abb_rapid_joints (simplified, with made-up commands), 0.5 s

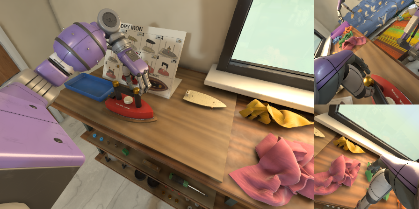R joints 99 60 -45 135 63 -100 61, 461 -202 218, 0 0 -100, 100 0 0, 96, tips 15 -12 123, 21 106 124, 4 106 125, -13 107 122. L joints 65 66 -9 89 105 -104 -70, 442 385 145, 0 0 -100, -10 100 0, 34, tips 15 -22 124, 23 -71 125, 6 -71 125, -10 -40 66. Torso joints 332. Base. Head 41 43. Camera 175 54 458, 55 48 -68, 65 -76 0
T_ROB_R: MoveAbsJ [99.3,60.3,-45.0,134.6,63.5,-99.8,60.7], v10, fine, tool0;
T_ROB_R: g_MoveTo 96.0;
T_ROB_R: Set_thumb [15.0,-12.0,123.1];
T_ROB_R: Set_index [21.1,105.7,124.2];
T_ROB_R: Set_middle [4.0,106.3,125.3];
T_ROB_R: Set_ring [-12.5,106.7,121.6];
T_ROB_L: MoveAbsJ [64.6,65.7,-9.0,88.6,104.6,-103.7,-69.6], v10, fine, tool0;
T_ROB_L: g_MoveTo 33.7;
T_ROB_L: Set_thumb [14.9,-22.3,124.2];
T_ROB_L: Set_index [23.4,-71.2,125.2];
T_ROB_L: Set_middle [5.9,-70.8,125.2];
T_ROB_L: Set_ring [-10.0,-40.1,66.0];
Set_torso [332.3];
Set_base [0.0,0.0,0.0];
Set_head [40.9,43.0];

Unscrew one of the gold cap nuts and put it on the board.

T_ROB_R: MoveAbsJ [99.2,60.3,-45.0,134.4,63.5,-99.7,60.5], v10, fine, tool0;
T_ROB_L: MoveAbsJ [103.5,65.3,-60.4,75.7,114.0,-115.9,-110.4], v500, fine, tool0;
T_ROB_L: g_MoveTo 33.8;
T_ROB_L: Set_thumb [14.8,-22.7,124.5];
T_ROB_L: Set_index [23.3,-71.5,125.1];
T_ROB_L: Set_middle [5.9,-71.0,125.3];
T_ROB_L: Set_ring [-10.0,-40.1,65.3];
Set_base [-0.1,0.2,0.0];
Set_head [40.8,43.0];
